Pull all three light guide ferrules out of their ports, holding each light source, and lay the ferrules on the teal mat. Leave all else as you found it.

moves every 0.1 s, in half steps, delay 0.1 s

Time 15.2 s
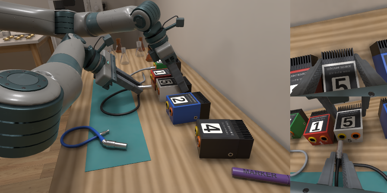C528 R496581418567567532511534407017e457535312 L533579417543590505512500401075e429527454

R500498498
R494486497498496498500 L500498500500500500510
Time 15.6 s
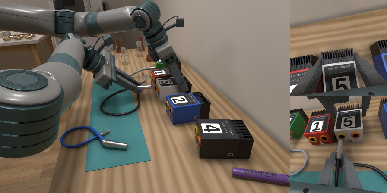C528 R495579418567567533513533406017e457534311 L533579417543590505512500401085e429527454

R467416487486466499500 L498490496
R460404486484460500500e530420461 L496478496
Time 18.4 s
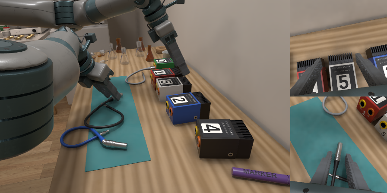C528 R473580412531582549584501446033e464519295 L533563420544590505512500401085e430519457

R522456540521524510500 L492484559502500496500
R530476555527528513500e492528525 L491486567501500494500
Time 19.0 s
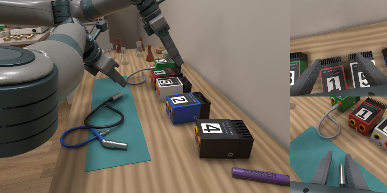C528 R480575426535574558567523430033e462527302 L530560437548588505512500401088e423519469

R536496563531532513500 L489498573502500496500
R536496563531532513500 L489500573501500494500
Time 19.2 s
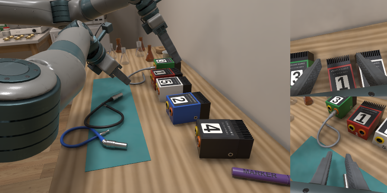C528 R484575431537570561559533426033e460531305 L530560443549587505511500401088e420519472

R536496563531532513500 L489502573501500494503
R536494563531534513500e469546555 L489506573501500494500
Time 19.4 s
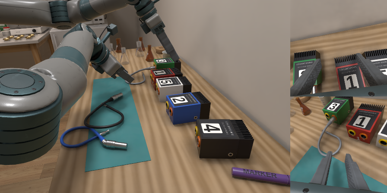C528 R487575437540566563551542424033e457536310 L529560450550586506511500401090e417519476

R536496563531534513500 L489510571501500494500
R538496560531534513500 L489512569
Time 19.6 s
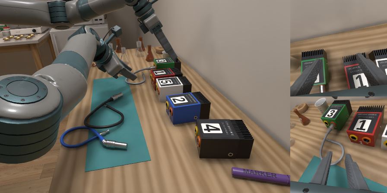C528 R490575443544562565541550424033e455539314 L528561456552585506511500401091e414520479

R538496560531532513500 L489514569502500496500
R538494560531532513500 L490514563502500496500
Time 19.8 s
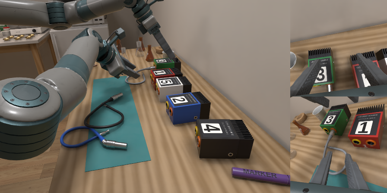C528 R493575448547559566531559425033e451543319 L527563462553585506511500401091e411521481

R536496559529532513500 L492516557499500494500
R534496555529530511500e461518570 L493514549
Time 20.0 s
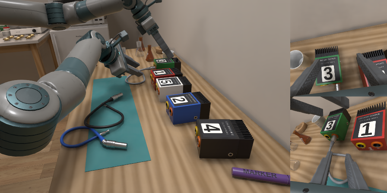C528 R497574453551555566522566428033e448546325 L526564468554584506511500401091e408521483

R529496547525526510500e472500561 L494512541500500496500
R524496538521522508500e485484550 L495508531
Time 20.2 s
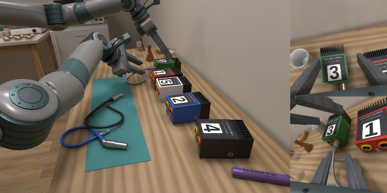C528 R499575458554552566513572432033e445546330 L526566472555583506511499401091e406522485

R517494524515516505500e491482535 L494506521502500498500
Re496488521
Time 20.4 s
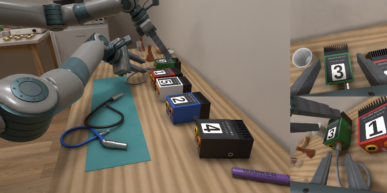C528 R501575461557550565508576435033e444545334 L526567474555583506511500401091e405522486

hold
hold
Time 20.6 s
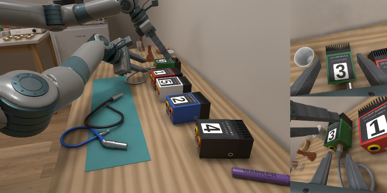C528 R502574461558549565507577436033e444544334 L525567475556583506511500401091e405523486

hold
hold
R511508509 L504516498
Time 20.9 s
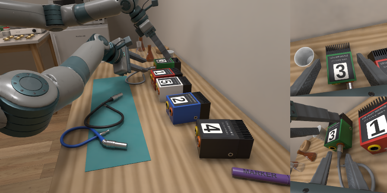C528 R502574461558549565507577436033e444544334 L525567475556583506511500401091e405523486

R522516518e495476531 L510534497
R531524527e492464543 L514548497
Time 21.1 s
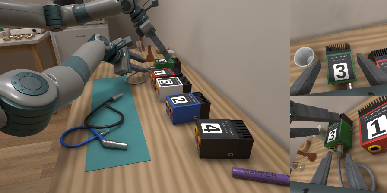C528 R503576463558549565507577436033e443543336 L526569475556583506511500401091e405524485

R533524527 L514548499
R529520527 L510544499500498500500
